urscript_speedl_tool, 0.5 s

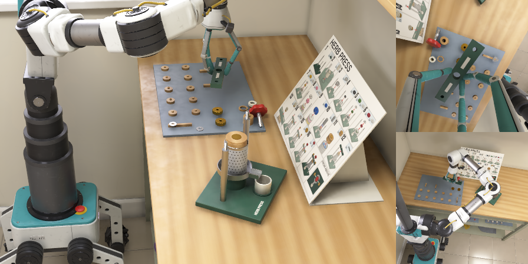R 61 876 1651, 0 100 1, -100 0 7, 21, tips 0 -33 200, 3 6 197, -9 5 197. Base. Camera 1025, 1 55 83, 100 -2 0

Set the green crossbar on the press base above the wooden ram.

speedl(in_tool([0.226, -0.044, -0.081, 0.00, 0.01, 0.21]), a=5)
rq_move(246)
set_thumb([0.000, 0.000, 0.000])
set_index([0.000, 0.000, 0.000])
set_middle([0.000, 0.000, 0.000])
set_base([0.000, 0.000, 0.000])
